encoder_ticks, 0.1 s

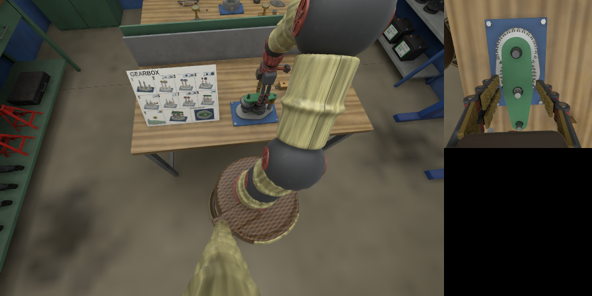R joints 35 1 30 105 0 44 -104, 421 -277 155, 0 0 -100, 93 -37 0, 66. Torso joints 196. Camera 24 162 841, 32 -17 -93, -47 -88 0
2451,2064,2386,3238,2047,2550,869,66,196

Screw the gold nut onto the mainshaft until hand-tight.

2454,2054,2375,3236,2047,2573,866,66,196
